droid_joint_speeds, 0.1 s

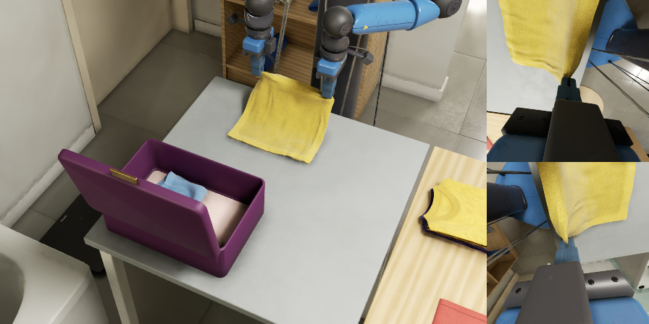R joints -34 -25 126 -1 -101 -59, 250 -105 118, 2 0 -100, 100 5 2, 4. L joints -36 -27 128 -1 -100 -51, 238 106 119, 2 0 -100, -100 -5 -2, 4. Torso joints 775. Base. Camera 1448 541 1225, -58 -34 -74, -50 87 0

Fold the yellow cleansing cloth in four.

[0.04, 0.07, -0.06, 0.02, -0.04, -0.04, 0.96, 0.06, 0.04, -0.04, 0.02, -0.03, -0.06, 0.96, 0.000, 0.000, 0.000, 0.00]
